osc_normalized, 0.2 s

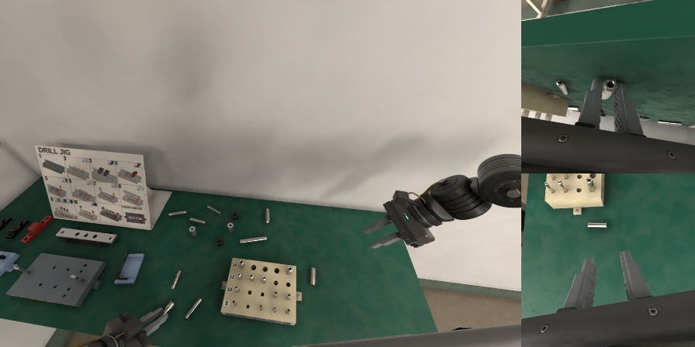R 350 -330 210, 0 57 -82, 100 0 0, 30. L 247 278 17, 55 -45 -70, 63 78 0, 15. Base. Camera 130 -6 726, 68 -5 -73, -8 -100 0

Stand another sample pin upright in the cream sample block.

[0.000, 0.000, 0.000, 0.000, 0.000, 0.000, 0.46, 0.022, -0.035, 0.122, -0.005, 0.014, 0.007, 1.00, 0.000, 0.000, 0.000]
